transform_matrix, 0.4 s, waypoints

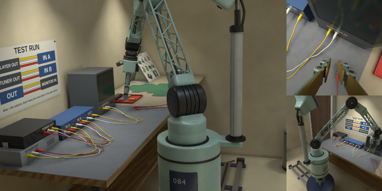R -579 -525 909, 5 -18 -98, -95 -31 1, 26. Base. Camera 1545 311 1434, -92 -31 -23, -31 95 -5
matrix: 0.306 -0.951 0.046 -0.579 -0.934 -0.309 -0.177 -0.525 0.183 0.011 -0.983 0.909; gripper: 0.026
base: 0.000 0.000 0.000

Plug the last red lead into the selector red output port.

matrix: 0.484 -0.874 0.050 -0.623 -0.869 -0.486 -0.091 -0.474 0.104 0.001 -0.995 0.905
base: 0.000 0.000 0.001
